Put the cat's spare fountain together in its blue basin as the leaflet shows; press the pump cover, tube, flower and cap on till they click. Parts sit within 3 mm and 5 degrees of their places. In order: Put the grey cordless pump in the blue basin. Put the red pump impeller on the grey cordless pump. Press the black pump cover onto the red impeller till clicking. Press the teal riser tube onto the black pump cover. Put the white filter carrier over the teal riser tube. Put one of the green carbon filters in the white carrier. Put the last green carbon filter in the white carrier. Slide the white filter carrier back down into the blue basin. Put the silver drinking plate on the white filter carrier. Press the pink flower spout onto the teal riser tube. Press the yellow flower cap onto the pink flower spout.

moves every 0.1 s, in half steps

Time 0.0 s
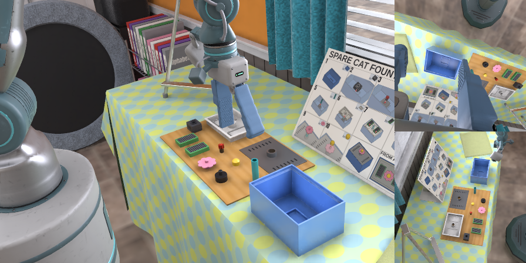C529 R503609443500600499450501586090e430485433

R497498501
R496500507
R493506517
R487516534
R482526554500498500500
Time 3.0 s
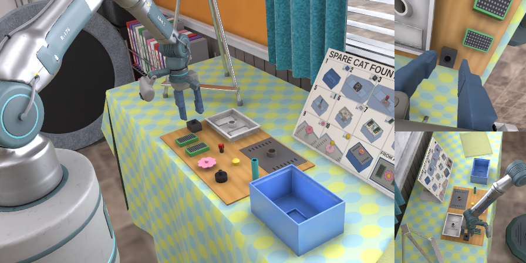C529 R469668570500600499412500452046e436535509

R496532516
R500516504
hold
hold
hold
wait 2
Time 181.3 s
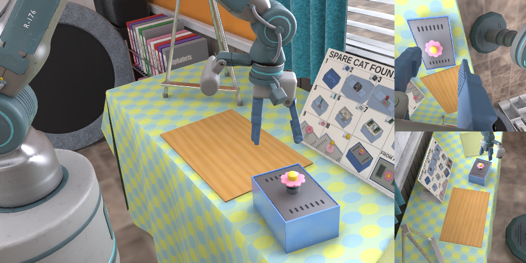C529 R519622446485599500402485510072e455499436

done
